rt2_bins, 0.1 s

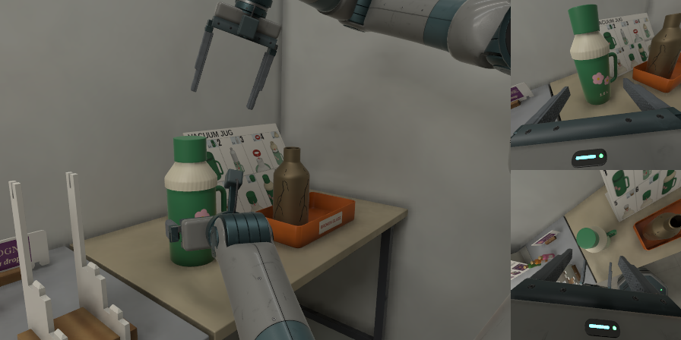R 611 -243 376, 35 0 -94, -81 -49 -30, 111. L 616 -151 126, 59 -77 -24, -79 -61 0, 128. Camera 295 502 387, 31 -93 -21, -95 -31 0

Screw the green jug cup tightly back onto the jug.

1 128 128 128 128 128 128 34 128 128 128 128 128 128 0
